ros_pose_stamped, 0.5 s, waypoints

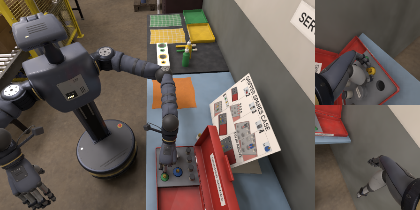R 515 -250 239, 0 0 -100, 100 0 0, 96, tips 15 -12 123, 21 106 124, 4 106 125, -13 107 122, -28 104 102. L 652 168 51, 0 0 -100, -70 72 0, 30, tips 15 -24 124, 24 -69 125, 6 -68 125, -10 -40 59, -21 -39 54. Base. Camera 897 -18 880, -52 35 -78, 60 80 -4
right_pose: {position: {x: 0.5145, y: -0.2500, z: 0.2389}, orientation: {x: -0.707, y: -0.707, z: 0.000, w: 0.000}}
right_gripper: {position: 0.0960}
right_thumb: {thumb_x: 0.0149, thumb_y: -0.0120, thumb_z: 0.1231}
right_index: {index_x: 0.0211, index_y: 0.1056, index_z: 0.1242}
right_middle: {middle_x: 0.0039, middle_y: 0.1063, middle_z: 0.1253}
right_ring: {ring_x: -0.0125, ring_y: 0.1067, ring_z: 0.1216}
right_little: {little_x: -0.0281, little_y: 0.1044, little_z: 0.1022}
left_pose: {position: {x: 0.6519, y: 0.1681, z: 0.0513}, orientation: {x: -0.377, y: 0.926, z: 0.001, w: 0.000}}
left_gripper: {position: 0.0297}
left_thumb: {thumb_x: 0.0149, thumb_y: -0.0237, thumb_z: 0.1242}
left_index: {index_x: 0.0236, index_y: -0.0686, index_z: 0.1249}
left_middle: {middle_x: 0.0059, middle_y: -0.0681, middle_z: 0.1248}
left_ring: {ring_x: -0.0098, ring_y: -0.0404, ring_z: 0.0595}
left_little: {little_x: -0.0214, little_y: -0.0391, little_z: 0.0541}
base: {forward: 0.0000, left: 0.0000, turn_left: 0.000}

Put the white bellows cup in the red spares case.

right_pose: {position: {x: 0.5146, y: -0.2501, z: 0.2389}, orientation: {x: -0.707, y: -0.707, z: 0.000, w: 0.000}}
left_pose: {position: {x: 0.6503, y: 0.1721, z: 0.0811}, orientation: {x: -0.381, y: 0.924, z: 0.002, w: 0.000}}
left_gripper: {position: 0.0309}
left_thumb: {thumb_x: 0.0149, thumb_y: -0.0241, thumb_z: 0.1242}
left_index: {index_x: 0.0236, index_y: -0.0698, index_z: 0.1248}
left_middle: {middle_x: 0.0058, middle_y: -0.0694, middle_z: 0.1248}
left_ring: {ring_x: -0.0099, ring_y: -0.0404, ring_z: 0.0632}
left_little: {little_x: -0.0208, little_y: -0.0392, little_z: 0.0573}
